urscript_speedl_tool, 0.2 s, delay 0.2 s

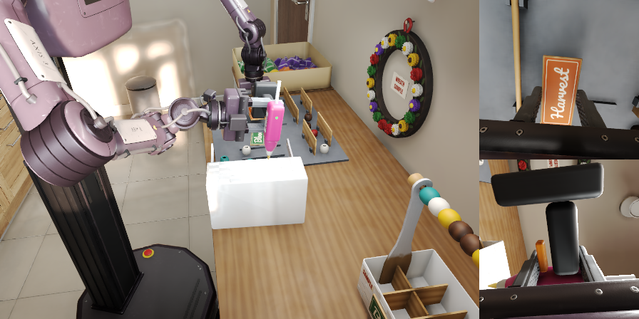R 64 380 711, 97 15 17, 15 -99 1, 50. L 28 595 1163, 0 100 -4, 99 0 15, 49. Base. Camera 656, -3 57 82, 100 5 0

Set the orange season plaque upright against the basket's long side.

speedl(in_tool([-0.002, -0.016, 0.006, 0.00, 0.00, 0.00]), a=5) # right
rq_move(144) # right
speedl(in_tool([-0.250, 0.057, -0.076, -0.05, -0.26, 1.53]), a=5) # left
rq_move(162) # left
set_base([0.000, 0.000, 0.00])
